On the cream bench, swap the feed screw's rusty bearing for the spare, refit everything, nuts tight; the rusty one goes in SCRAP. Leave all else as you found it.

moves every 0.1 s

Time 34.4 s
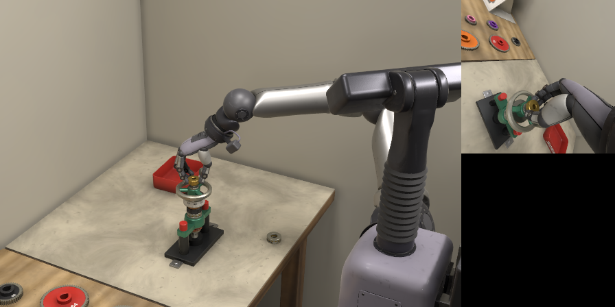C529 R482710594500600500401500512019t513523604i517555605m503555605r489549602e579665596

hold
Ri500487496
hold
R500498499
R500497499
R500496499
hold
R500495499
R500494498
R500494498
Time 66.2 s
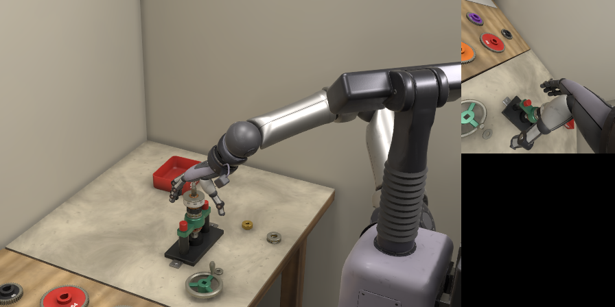C529 R484714577500600499411500545081t513482599i518597600m503597601r489597598e575663594

R492482553e506510507
R493500544e502512507
R495516530e500512507
R497528516501500500500e499512507
R499530506
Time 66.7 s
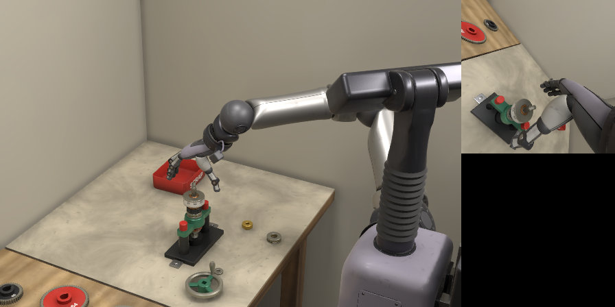C529 R481714594500600500411500545081t513482599i518597600m503597601r489597598e577668597

R500529501
R500520499
R501512499
hold
hold
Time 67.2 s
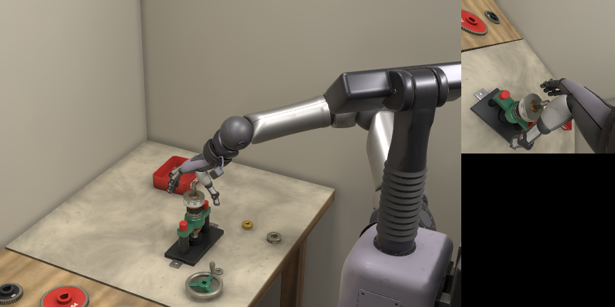C529 R481722595500600500411500545081t513482599i518597600m503597601r489597598e576670598

hold
hold
hold
R500499498
R500498498
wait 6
Rt500507504i500492505m500493505r500490504
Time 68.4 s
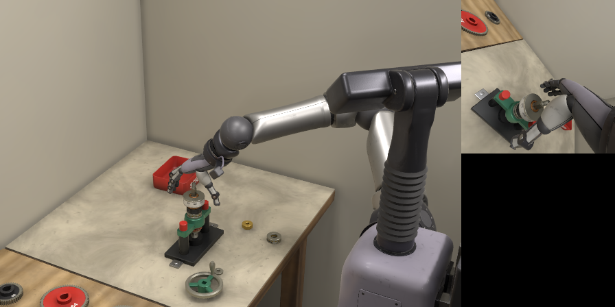C529 R481722595500600500411500545081t513482599i518597600m503597601r489597598e576670598

Rt500511505i500489505m500489504r500487504
Ri500486505m500488504r500487503
Rt500511502i500486502m500488501r500490501
Rt500508501i500490500m500487500r500488500
Rm500488500r500488500
